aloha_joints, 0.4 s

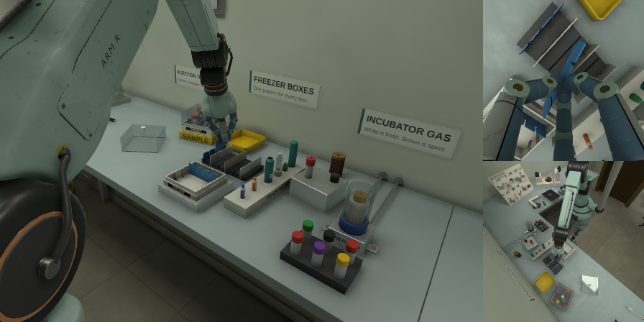R joints -28 37 83 -14 36 109, 561 288 107, 28 7 -96, 31 -95 2, 0, tips 0 -7 145, 5 4 145, -5 4 146. Torso joints 247. Base. Camera -43 -270 469, 68 56 -47, 65 -76 4
[-0.491, 0.643, 1.444, -0.241, 0.637, 1.903, 0.00, 0.000, -0.007, 0.145, 0.005, 0.004, 0.145, -0.005, 0.004, 0.146, 0.247, 0.000, 0.000, 0.000]

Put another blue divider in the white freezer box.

[-0.479, 0.531, 1.623, -0.098, 0.594, 1.261, 0.32, 0.000, 0.023, 0.123, -0.030, -0.017, 0.109, 0.030, -0.018, 0.108, 0.247, 0.000, 0.000, 0.000]
